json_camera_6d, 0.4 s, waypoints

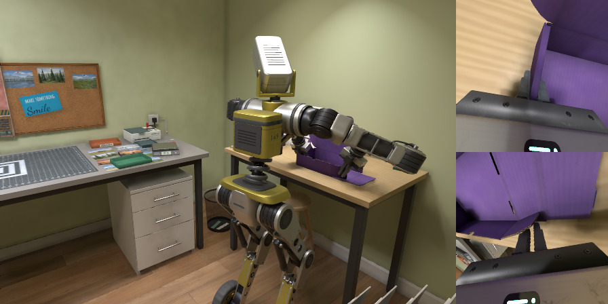R 547 102 1385, -28 77 57, 53 62 -58, 9. L 447 37 1652, 45 70 56, 59 24 -77, 9. Base. Camera 531, 1 -96 -29
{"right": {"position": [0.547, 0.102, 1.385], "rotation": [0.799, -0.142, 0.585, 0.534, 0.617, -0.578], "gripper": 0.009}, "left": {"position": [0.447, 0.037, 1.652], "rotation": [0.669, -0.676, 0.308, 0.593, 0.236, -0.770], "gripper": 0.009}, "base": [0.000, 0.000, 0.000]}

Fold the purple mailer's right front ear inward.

{"right": {"position": [0.557, 0.085, 1.442], "rotation": [0.802, -0.147, 0.579, 0.527, 0.631, -0.569], "gripper": 0.009}, "left": {"position": [0.448, 0.040, 1.652], "rotation": [0.660, -0.688, 0.302, 0.596, 0.235, -0.768], "gripper": 0.005}, "base": [0.000, 0.000, 0.000]}
